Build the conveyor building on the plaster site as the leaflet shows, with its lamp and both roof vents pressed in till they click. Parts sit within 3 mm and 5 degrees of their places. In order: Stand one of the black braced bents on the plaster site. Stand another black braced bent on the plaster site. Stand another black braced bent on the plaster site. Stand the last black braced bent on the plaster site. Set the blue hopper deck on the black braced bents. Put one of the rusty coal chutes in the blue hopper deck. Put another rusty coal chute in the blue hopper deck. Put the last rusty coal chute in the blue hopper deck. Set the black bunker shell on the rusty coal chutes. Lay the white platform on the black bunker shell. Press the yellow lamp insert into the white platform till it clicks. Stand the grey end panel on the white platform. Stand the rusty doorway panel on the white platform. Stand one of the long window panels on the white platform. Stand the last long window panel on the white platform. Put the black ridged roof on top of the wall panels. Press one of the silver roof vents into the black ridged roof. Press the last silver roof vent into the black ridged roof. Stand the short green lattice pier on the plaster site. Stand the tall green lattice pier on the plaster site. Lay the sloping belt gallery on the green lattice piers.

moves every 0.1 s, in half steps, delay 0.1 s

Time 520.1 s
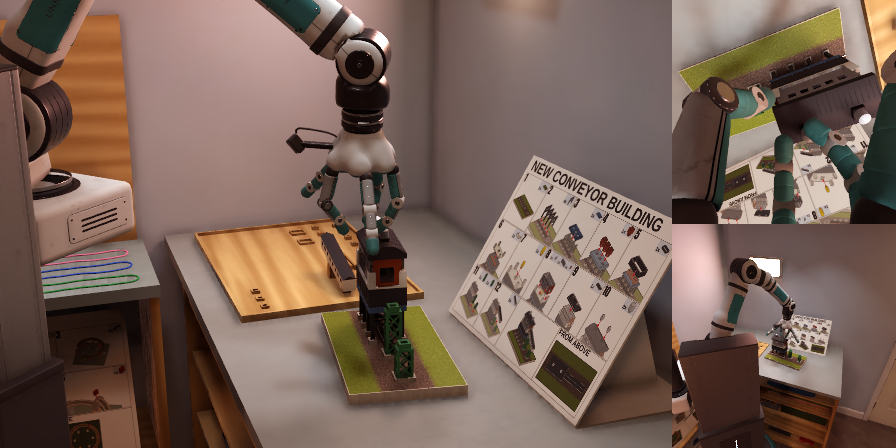C518 R509607605497599512595499533036t500474647i613463629m516521647r485521647l387463629e427487603

R485496535502558510500
R485496537502558510500
R485498537502558510500
R485500537501558508500
R487500536502558510500
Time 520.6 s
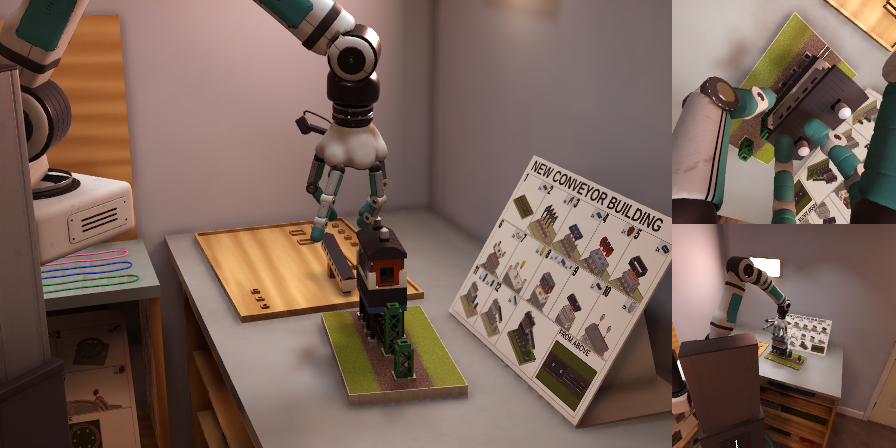C518 R505607613496599515599506485036t500474647i613463629m516521647r485521647l387463629e425486605

R487502536502558510500
R489504536502558512500
R490504538500558512500
R492504538500558512500
R492506538500556510500
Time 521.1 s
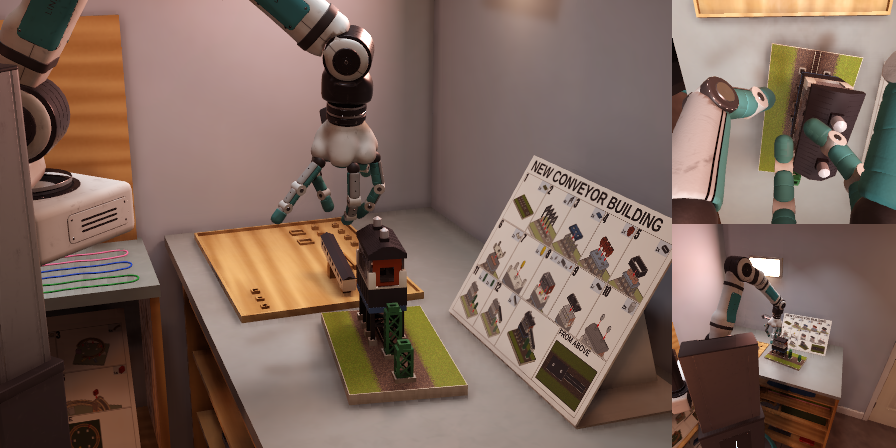C518 R503608625494598518572516432036t500474647i613463629m516521647r485521647l387463629e424486609

R494508537502556510500
R494508539502558512500
R494508537500558514500
R494510537500556512500
R496512539500556512500
